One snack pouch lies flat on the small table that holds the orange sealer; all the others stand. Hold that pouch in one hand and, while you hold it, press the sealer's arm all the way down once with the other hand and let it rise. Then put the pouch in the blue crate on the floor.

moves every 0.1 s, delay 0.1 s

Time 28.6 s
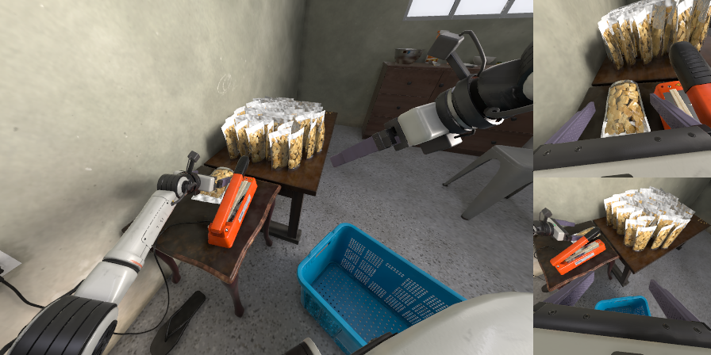C538 R553554340471573562589496545128e632516254 L444614395508553584598509485128e433581263 E477538

L494522504501496494460e500494504
L497521502500498497460
L498518500500500499462
L500514500
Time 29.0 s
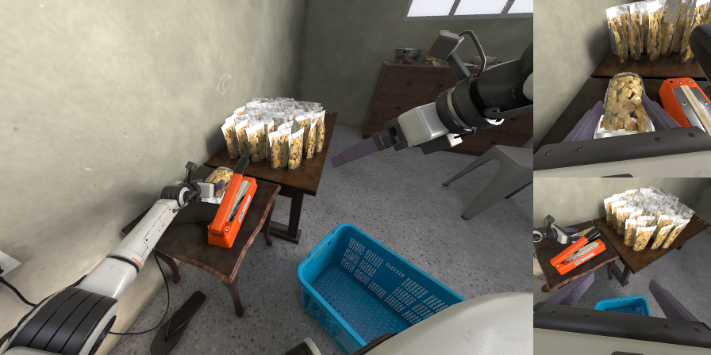C538 R553554340472573562589496545128e632516254 L441624396508552585600500491088e433579264 E477538

L499512499
L497508491
L494506481
L491505474
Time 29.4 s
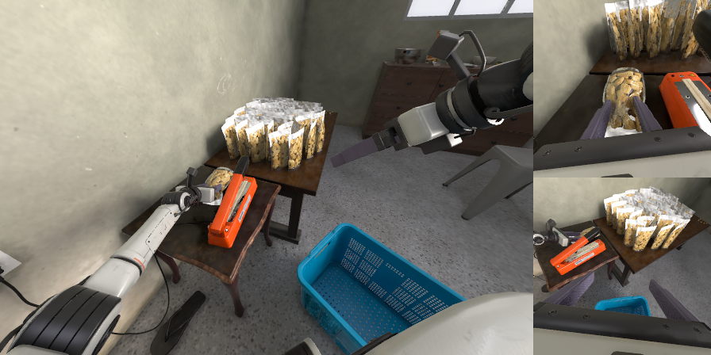C538 R553554340471573562589496545128e631516254 L441628395509551586599500490051e433580263 E477538

L490504473
L491504475
L493502480499500500509
L496495488
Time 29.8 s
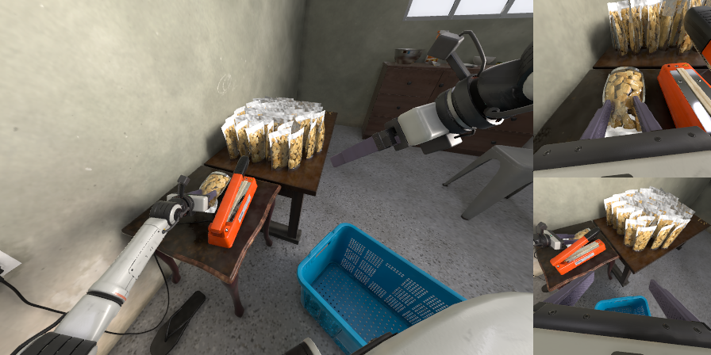C538 R553554340471573562589496545128e632516254 L438628385509551586600500490051e425592252 E477538

L499486497498501500540
L502480508498504500540
L506478516497507501540
L507485518496508501540
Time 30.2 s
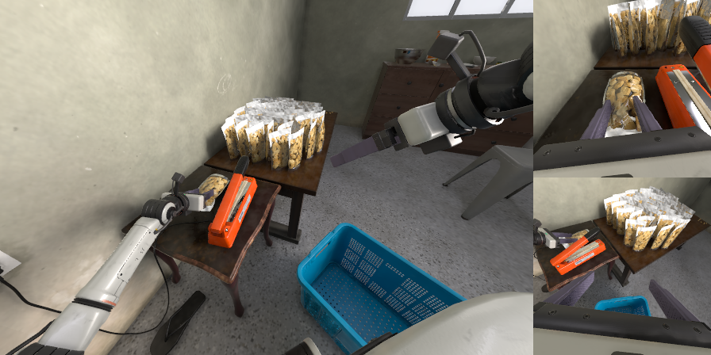C538 R553554340471573562589496545128e632516254 L437623384511552585599500488050e422591252 E477538

L506491516497507501540
L503497509498504500540
L502499503500501500540
L500500500500500500540
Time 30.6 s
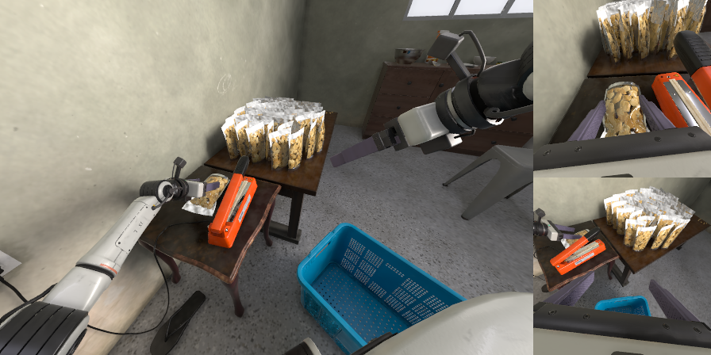C538 R553554340472573562589496545128e632516254 L440618390518556581598500478088e424580260 E477538

hold
hold
hold
hold
